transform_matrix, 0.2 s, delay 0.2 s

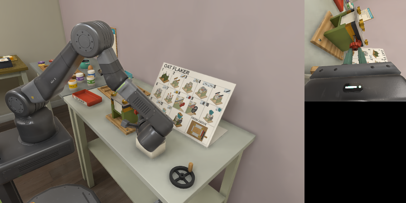R 437 -278 975, 47 87 -13, 26 0 96, 16. Base. Camera -20 -872 1431, 59 66 -47, 76 -65 2
matrix: -0.841 0.263 0.474 0.437 0.491 -0.001 0.871 -0.278 0.229 0.965 -0.128 0.975; gripper: 0.016
base: 0.000 0.000 0.000

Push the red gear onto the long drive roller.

matrix: -0.840 0.262 0.475 0.438 0.491 -0.001 0.871 -0.269 0.229 0.965 -0.128 0.974; gripper: 0.000
